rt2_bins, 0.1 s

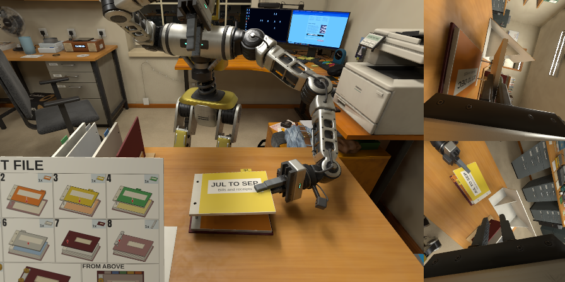R 440 133 1209, 58 13 -80, 81 -5 58, 24. L 538 349 883, 57 -82 -9, 3 -8 100, 8. Base. Camera 995 362 1327, -80 -26 -55, -31 95 1

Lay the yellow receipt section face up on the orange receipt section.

0 128 128 128 128 128 128 200 128 128 126 128 128 128 254 128 128 128
